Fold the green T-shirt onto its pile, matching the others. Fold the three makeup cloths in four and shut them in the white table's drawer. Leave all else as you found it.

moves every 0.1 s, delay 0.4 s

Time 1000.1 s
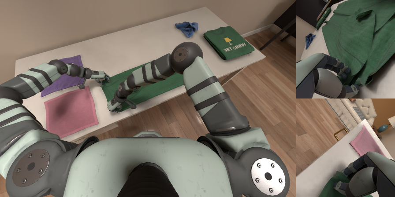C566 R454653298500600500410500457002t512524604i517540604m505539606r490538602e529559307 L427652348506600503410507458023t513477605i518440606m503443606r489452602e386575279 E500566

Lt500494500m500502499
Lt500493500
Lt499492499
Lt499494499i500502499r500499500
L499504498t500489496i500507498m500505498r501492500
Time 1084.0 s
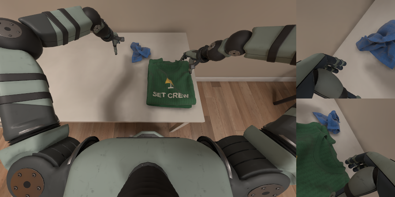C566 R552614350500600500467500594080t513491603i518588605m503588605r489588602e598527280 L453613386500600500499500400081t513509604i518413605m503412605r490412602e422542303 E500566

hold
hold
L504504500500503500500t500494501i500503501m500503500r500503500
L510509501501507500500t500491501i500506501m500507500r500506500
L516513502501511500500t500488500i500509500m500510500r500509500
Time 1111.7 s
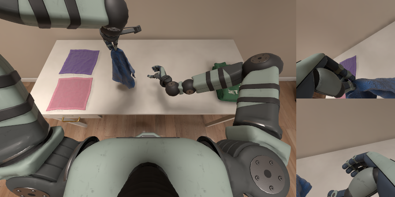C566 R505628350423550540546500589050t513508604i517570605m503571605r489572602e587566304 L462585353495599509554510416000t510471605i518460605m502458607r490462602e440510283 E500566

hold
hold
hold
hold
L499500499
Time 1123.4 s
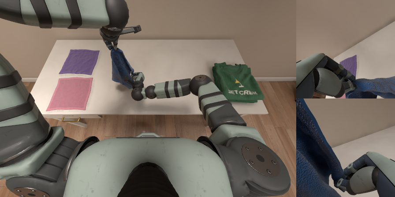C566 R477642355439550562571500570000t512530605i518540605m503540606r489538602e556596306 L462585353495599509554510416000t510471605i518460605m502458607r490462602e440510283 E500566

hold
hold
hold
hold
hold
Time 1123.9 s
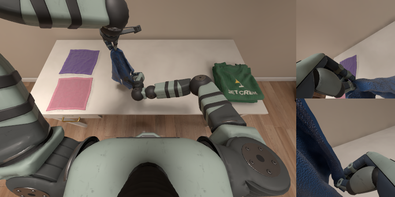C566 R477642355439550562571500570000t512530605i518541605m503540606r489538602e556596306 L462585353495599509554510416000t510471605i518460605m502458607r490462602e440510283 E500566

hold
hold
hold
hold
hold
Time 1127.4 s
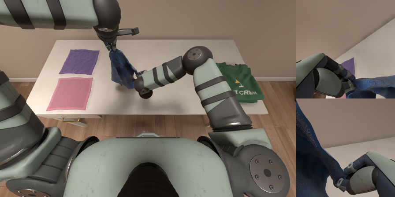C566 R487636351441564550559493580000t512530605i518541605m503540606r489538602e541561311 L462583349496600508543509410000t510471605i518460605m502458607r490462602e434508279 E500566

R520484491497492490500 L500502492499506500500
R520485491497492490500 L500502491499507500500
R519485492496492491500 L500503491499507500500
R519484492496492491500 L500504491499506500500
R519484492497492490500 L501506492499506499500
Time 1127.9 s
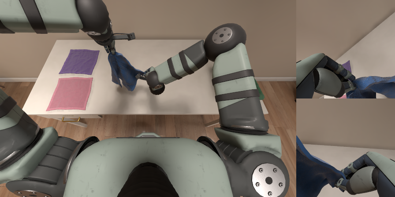C566 R498629347448577537545488589000t512530605i518541605m503540606r489538602e552545308 L462584345497600506532507405000t510471605i518460605m502458607r490462602e428508277 E500566

R518484492497492490500 L501508492499507499500
R516484492497492491500 L501509492499507500500
R515485491497492491500 L502509492499506500500
R515486491497492490500 L503510491499506500500
R515486492497492490500 L504510491499506500500
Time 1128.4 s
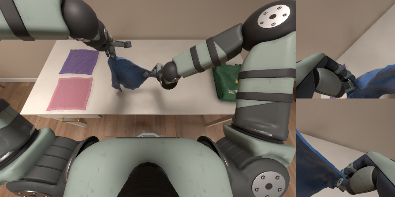C566 R509621343458588524529487595000t512530605i518541605m503540606r489538602e565532302 L462587341499600504520505402000t510471605i518460605m502459607r490462602e422509275 E500566

R514486492497492491500 L504511492499506500500
R514486492496492490500 L505512492499507499500
R513487492497492490500 L506511492499507499500
R511488492497492490500 L507511492499507500500
R511489491497492490500 L507511492500507500500
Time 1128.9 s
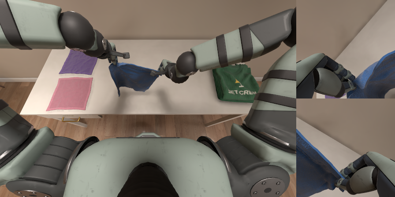C566 R517613339472595514511489599000t513531605i518541605m503540606r489538602e575524294 L463593337499600503508503400000t510471605i518460605m502459607r490462602e419511276 E500566

R511489491497492491500 L508511491500506500500
R510490492497492491500 L509511491499506500500
R509491492497492491500 L509510492499506500500
R506493494497494493500 L507508494499505499500
R504495495498496495500 L504505495499504499500
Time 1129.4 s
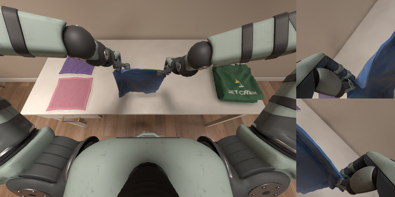C566 R524607334488599505495495600000t513531605i518541605m503540606r489538602e580518286 L467600333500600501495501400000t511471605i518460605m502459607r490462602e418514279 E500566

L501502497500502500500
R500499498500500499500
hold
hold
hold
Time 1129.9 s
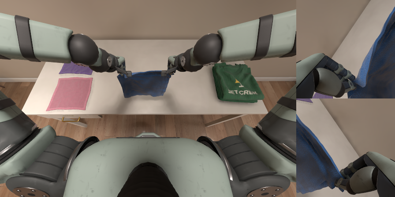C566 R528604332500600500485500599000t513531605i518541605m503540606r489538602e581515282 L470604331500600500487500401000t511471605i518460605m502459607r490462602e417515281 E500566

hold
L500499499
hold
hold
hold
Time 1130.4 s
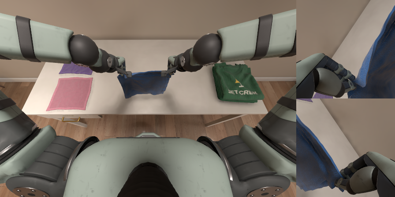C566 R527604332500600500485500599000t513531605i518541605m503540606r489538602e580515282 L470604331500600500487500401000t511471605i518460605m502459607r490462602e417515281 E500566

hold
hold
hold
hold
hold
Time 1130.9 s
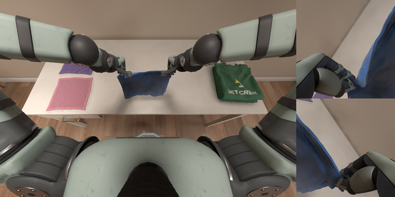C566 R527604332500600500485500599000t513531605i518541605m503540606r489538602e580515283 L470604331500600500487500401000t511471605i518460605m502459607r490462602e417515281 E500566

hold
hold
hold
hold
hold
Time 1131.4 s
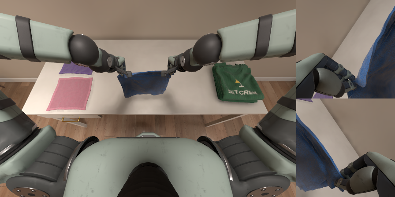C566 R527604332500600500485500599000t513531605i518541605m503540606r489538602e580515283 L470604331500600500487500401000t511471605i518460605m502459607r490462602e417515281 E500566

hold
hold
hold
hold
hold
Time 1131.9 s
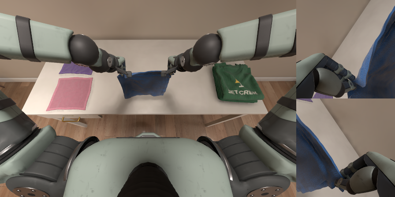C566 R527604332500600500485500599000t513531605i518541605m503540606r489538602e580515283 L470604331500600500487500401000t511471605i518460605m502459607r490462602e417515281 E500566

hold
B499503500
B494512500
B487526501
B480539502
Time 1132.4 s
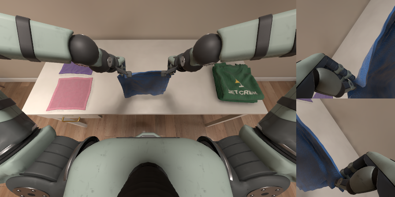C566 R527604332500600500485500599000t513531605i518541605m503540606r489538602e580515283 L470604331500600500487500401000t511471605i518460605m502459607r490462602e417515281 E500566

B476546502
B475549502
B477547501
B482537501
B488524501
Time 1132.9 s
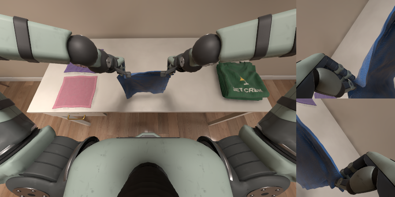C566 R526604331500600500485500599000t513531605i518541605m503540606r489538602e578515282 L469604330500600500487500401000t511471605i518460605m502459607r490462602e415515279 E500566

R509502503 B494510500
hold
hold
hold
hold
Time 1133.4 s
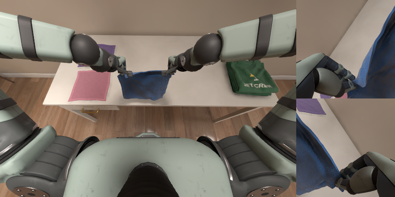C566 R529604332500600500485500599000t513531605i518541605m503540606r489538602e584516283 L471604332501600500487500401000t511471605i518460605m502459607r490462602e421515282 E500566

hold
hold
hold
hold
hold
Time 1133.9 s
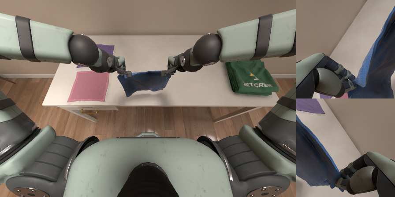C566 R527604332500600500485500599000t513531605i518541605m503540606r489538602e580515282 L470604331500600500487500401000t511471605i518460605m502459607r490462602e417515281 E500566

hold
hold
L499499498
hold
R500501498 L500501498
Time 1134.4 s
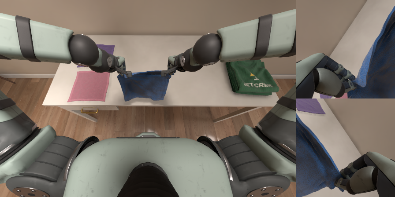C566 R527604332500600500485500599000t513531605i518541605m503540606r489538602e580515282 L470604331500600500487500401000t511471605i518460605m502459607r490462602e417515280 E500566

R500504496 L500506497
R500508495 L500513496
R500512495 L500519495
R500516496 L500522496
R500518498499501500500 L500523498499501501500
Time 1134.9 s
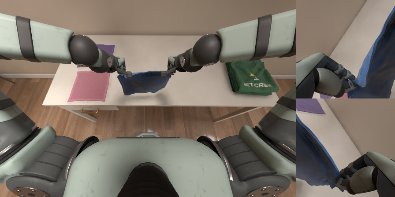C566 R527605331500600500485500599000t513531605i518541605m503540606r489538602e580515283 L470605330500600500487500401000t511471605i518460605m502459607r490462602e418516281 E500566

R500520501 L500523502498501501500
R500521505498500500500 L500521506498500500500
R500521509 L500521509498500500500
R500519512498500500500 L500520511498500500500
R500518513497500500500 L499519512498500501500
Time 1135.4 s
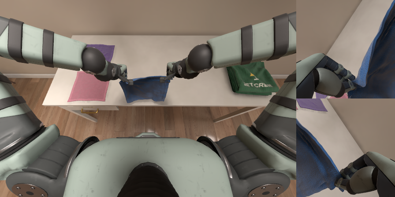C566 R527614330500600499486501599000t513531605i518541605m503540606r489538602e577519288 L470617330499600499486499401000t511471605i518460605m502459607r490462602e420521289 E500566

R500518514 L500518514498500501500
R500517515498500500500 L500516515498500500500
R500516515 L500516515498500500500
R500516516498500500500 L499516516498500500500
R500516516 L500516516498500500500
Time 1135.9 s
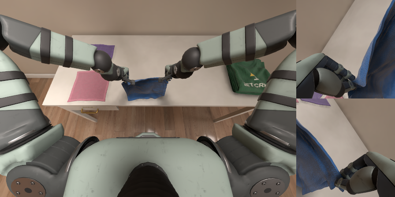C566 R527625337500600495486505599000t513531605i518541605m503540606r489538602e576527296 L470628337499600494487494401000t511471605i518460605m502459607r490462602e423529296 E500566

R500516516499500500500 L500516516e504519511
R500516516498500499500 L500516516499500500500
R500516517e495519510 L500516516498500500500
R500515517499500500500 L500516516
R500515516498500500500 L500516517499500501500
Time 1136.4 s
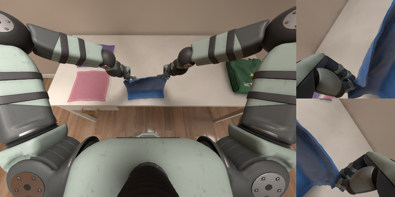C566 R527635346501600491486509599000t513531605i518541605m503540606r489538602e573535301 L470637346498600491487490401000t511471605i518460605m502459607r490462602e424538301 E500566

R500515517 L500515517499500501500
R500515517499500500500 L500515516499500500500
R500515516 L499515516499500500500
R500515517499500500500 L499515517499500500500
R500515517 L500515517499500500500
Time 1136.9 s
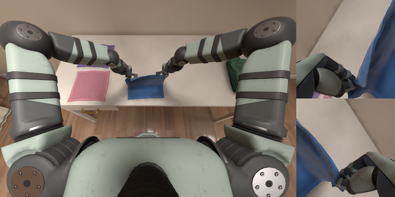C566 R527644356502599487486513598000t513531605i518541605m503540606r489538602e569544306 L470646356498599487487487402000t511471605i518460605m502459607r490462602e428546305 E500566

R500515517499500500500 L500515517499500500500
R500515517499500500500 L500515517499500500500
R500514517499500500500 L499515517499500500500
R500514517499500500500 L500515517499500500500
R500513515 L500513515
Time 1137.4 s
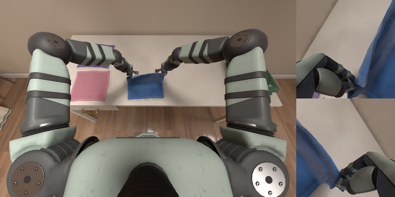C566 R527652366502599485486515598000t513531605i518541605m503540606r489538602e564553309 L470655365498599485486485402000t511471605i518460605m502459607r490462602e434555309 E500566

R500510511 L500510511
R501505507500500500500 L499506507500500500500
R500501502
hold
L500499498
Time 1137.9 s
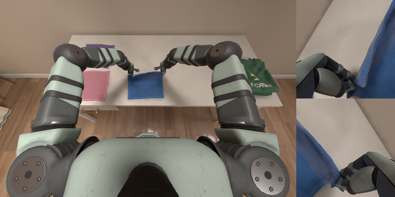C566 R527660375502599483486517598000t513531605i518541605m503540606r489538602e558563311 L470662374498599483487483402000t511471605i518460605m502459607r490462602e440565311 E500566

hold
R501499497 L500500497
R501500494502500500500 L499499492501500500500
R501499488503500500500 L499498487503500500500
R500498483505500501500 L500498481505500500500
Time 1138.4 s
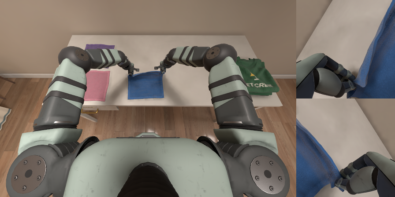C566 R527661376502599483486517598000t513531605i518541605m503540606r489538602e557564311 L470663375498599483487483402000t511471605i518460605m502459607r490462602e441566311 E500566

R500498480506500501500 L500499477506500499500
R501499478505500501500 L500499477506500499500
R501500478506500501500 L500499477506500499500e486496497
R501502478507500501500e513500498 L500500477506500499500e488499498
R501503478506500501500 L500503479505500499500e492500498
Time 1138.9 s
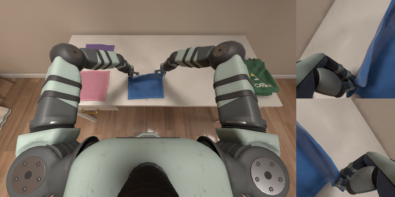C566 R527661369501599490486510598000t513531605i518541605m503540606r489538602e562560311 L470663368498599489486489402000t511471605i518460605m502459607r490462602e435562310 E500566

R501505478506500501500 L500505480505500500500e494504499
R501507479506500501500 L501506481505500500500
R501510480506500501500 L501507482505500499500
R501511480506500501500 L500509482505500499500
R500510480506500501500 L500509482505500500500
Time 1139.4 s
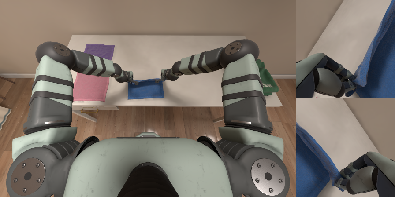C566 R527663358499600502486498599000t513531605i518541605m503540606r489538602e569559310 L470665357500600500487500401000t511471605i518460605m502458607r490462602e429561309 E500566

R501511481507500501500 L500509482505500500500
R501513482507500501500 L500509483504500499500
R500514482506500501500 L500510483504500499500
R500514483506500501500 L500511484504500500500
R500513486506500501500 L500511486504500500500
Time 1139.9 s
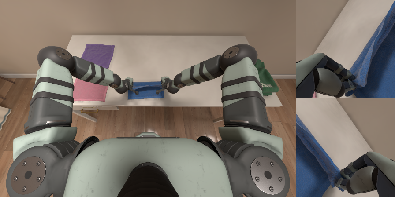C566 R528668349497599514486486598000t513531605i518541605m503541606r489538602e571564310 L470670348501600510487510401000t511471605i518460605m502458607r490462602e428565309 E500566

R501511489505500500500 L500508490
R500507493503500500500 L499505494502500499500
hold
hold
hold
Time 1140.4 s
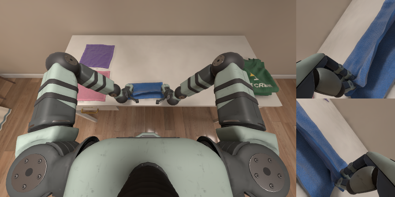C566 R528676341496597524486475596000t513531605i518541605m503541606r489538602e567572311 L470675341502599516487516402000t511470605i518459605m502458607r490462602e429571309 E500566

R501499499
hold
L501499499
hold
hold
hold
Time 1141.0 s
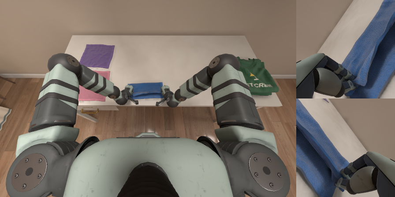C566 R528677341496597525486474596000t513531605i518541605m503541606r489538602e566573311 L470676341502598517487517402000t511470605i518459605m502458607r490462602e429571309 E500566

R500502498 L500502498
R500504497 L500504497
R500504497 L500505497
R500504497 L500505497
L500503498
hold
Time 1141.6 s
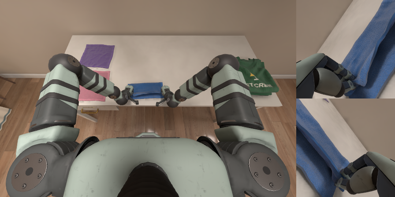C566 R528678340496597525486474596000t513531605i518541605m503541606r489538602e565574311 L470677340502598517487517402000t511470605i518459605m502458607r490462602e429572309 E500566

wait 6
Rt504530484i497483491m501491494r500503500 L500499498t506469485i497516491m502510493r499497501
R500499498499500500500t501511495i499500499m500507499r499513502 L500499497499500501500t503488495i499499499m501494499r499489502
R500498496t500487500i500522502m500523500r499525501 L500499496t502512500i500477502m500478499r499474502
R500498496498500500500t500478500i500527501m499528500r499529500 L500499496499500500500t502521500i500473500m500478499r499472500
R500499496t500473500i499524499m501522499r501520499 L500499496499500500500t502526500i499474499m501482498r500480499
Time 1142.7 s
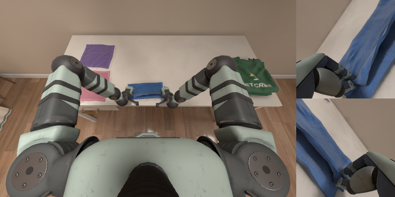C566 R528679340496597525486474596000t513531605i518541605m503540606r490538602e565575311 L470678340502598517487517402000t511470605i518459605m502458607r490461602e430573309 E500566

R501499497499500500500t500484500i499514498m501512499r501510498 L500498497499500500500t500515500i499486499m501488499r501490498
R501499497498500499500t500494500i499505499 L500498497499500500500i499495500
R500498497i500501500m500501500 L500499496499500500500t499500500m500497500
R500498496499500500500t500501500r500501500 L500499496499500500500t500499500i500501500
R500499496498500500500 L500498496499500500500
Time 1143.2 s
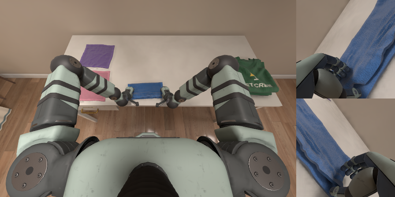C566 R528679338496597522486477596047t513509605i517568605m503569605r489569603e566574311 L470678338502599515487515402047t513491604i518430605m503434605r488432603e429573309 E500566

R500499496498500500500 L500498496499500500500
R500498497498500500500 L500499497499500500500
R500498497 L500499497499500500500
R500498497499500500500 L500499496499500500500
R500499496498500499500 L500499496499500500500
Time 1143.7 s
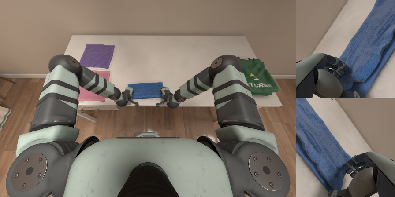C566 R528678336497598519486481597048t512509605i517570605m503570605r489570602e568573310 L470678337502599513487513402048t512491604i517430606m503430605r489430602e429572309 E500566

R500499497 L500499497499500501500
R500499497499500500500 L500499498
L500499498499500500500
hold
hold
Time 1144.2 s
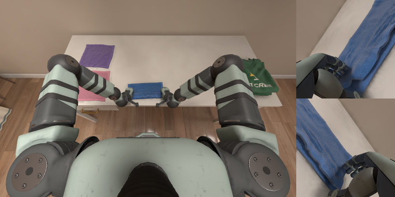C566 R528678335498599516486484598048t512509605i517569605m503570605r489570602e569573310 L470678335501599511487511401048t512491604i517430606m503430605r489430602e428572309 E500566

R500494495497499500500 L500495495498500500500
R501488492494497499500 L499489492496500500500e491492498
R503483494493494498500e511480497 L497483494496501501500e489487496
R504482498494490498500 L494480497496501501500
R509484502495486499500 L491481500497501500500
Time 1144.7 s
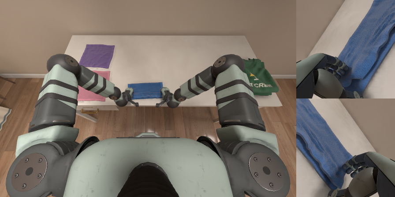C566 R528677334497599513485486598048t512509605i517569605m503570605r489570602e570572310 L470677334501600509487509401048t512491604i517430606m503430605r489430602e428571309 E500566

R514487505497483499500 L487482504498501500500
R518488507499482499500 L481482506
R522487509499482500500 L477482506499501501500
R524487510499483500500 L475481507499501500500
R525488511499484499500 L475481508499501500500
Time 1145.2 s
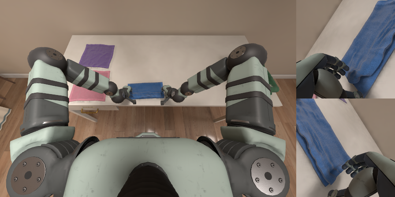C566 R532668334499600503465497593048t512509605i517569605m503570605r489570602e577559308 L466667334500600502485502401048t512491604i517430606m503430605r489430602e421561306 E500566

R521490509499487499500 L480485506499501500500
R515492507499491500500 L485489504
R508497503 L492494502
R502499500
hold
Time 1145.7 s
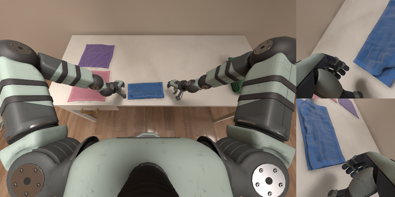C566 R544662339499600501438499579048t512509605i517569605m503570605r489570602e586551303 L453658338500600500483500401048t512491604i517430606m503430605r489430602e410551299 E500566

hold
R495501504500503499500t500501500i500499500m500498500r500498500 L504502505499499500500t500498500i500501500m500502500r500502500
R489503511499506499500t500505500i500495500m500495500r500495500 L509505511499498500500t500495500i500504500m500505500r500505500
R483505517499510499500 L513508517498496500500r500504500
R480506521498513499500t500503500i500499500m500499500 L516510522498495501500t500499500i501500500m500501500e523513515
R480507521498514499500t501513498i500493499m500496499 L516511522498494501500t501492499i500505499m500502499e524514514
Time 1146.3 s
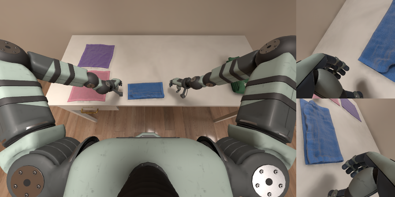C566 R546661341499600500436500577048t512509605i517569605m503570605r489570602e585551302 L451656339500600500484500401048t512491604i517430606m503430605r489430602e409550299 E500566

R480507520498514499500t500500499i500499500m500499500 L516511520498494500500t500499500i500502500m500501500
R482507517498514499500t500508498i500494499m500496499 L514510517498494500500t500494500i500504500m500502500
R484507515498514499500t499495500i500502500m500501500 L512510515498494500500t500502500i500499500m500500501
R484509515499514499500t500496501 L511512514499495500500t500502500
R484511515499514499500t500495501 L510514513499496500500i500499500
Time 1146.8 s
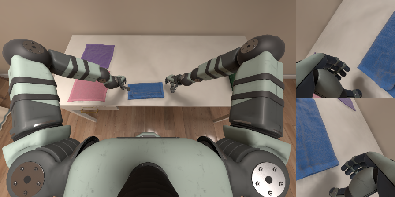C566 R536665351501600496454504589033t513518604i517563605m503564605r489565602e573555308 L459662349500600496492496400037t513484604i518435605m503435605r489434602e422557306 E500566

R483515515499514499500 L509518513499496501500
R483517514499514500500 L508520512499496501500
R488515509499511500500 L505516508499497500500
R494510504499508500500 L502511503
R498505500500504500500 L501505499500499500500
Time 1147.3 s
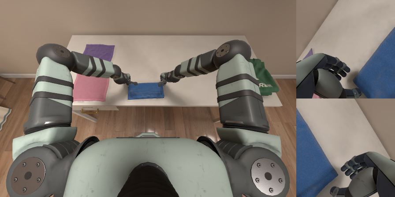C566 R527671360501600493479507598037t513514604i517564605m503565605r489565602e560564311 L465669358500600492502492400038t513485604i518435605m503435606r489434602e432565310 E500566

hold
L501499499
hold
L500500499
R500501499 L499501499
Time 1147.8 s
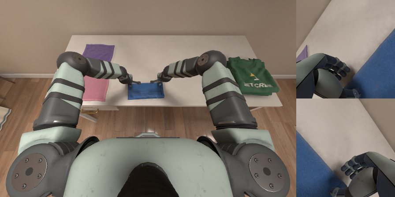C566 R523677364500600491494509599037t513514604i517564605m503565605r489565602e554571311 L467676361500600491506491401038t513486604i518435605m503435606r489434602e436571310 E500566

R500503499 L499503499
R501505499 L499505499
R501507499 L499507499
R501508499 L498508500
R501508499 L498508499
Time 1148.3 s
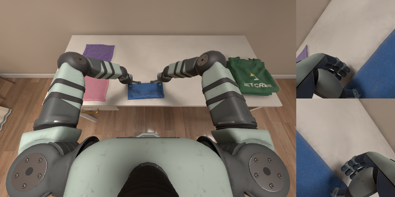C566 R522677364500600491494509599038t513514604i517564605m503565605r489565602e554571312 L467676361500600491506491401038t513486604i518435605m503435606r489434602e436572310 E500566

R501506498 L499506499
R501504498 L499504499
hold
R501503499
Lm500499500
